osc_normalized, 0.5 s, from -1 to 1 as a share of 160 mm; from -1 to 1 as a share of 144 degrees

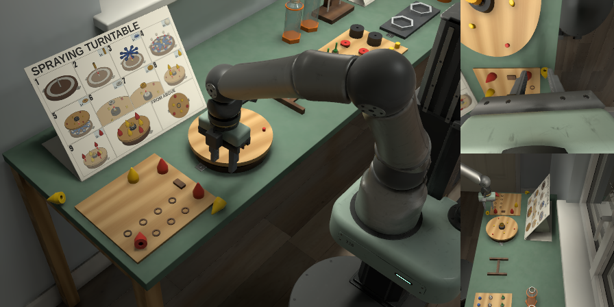R 246 -323 109, 0 -2 -100, -7 100 -2, 42. Camera 882 282 978, -53 -49 -69, -68 73 1

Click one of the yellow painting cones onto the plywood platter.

[0.205, 0.154, -0.200, -0.054, -0.006, 0.031, 0.24]
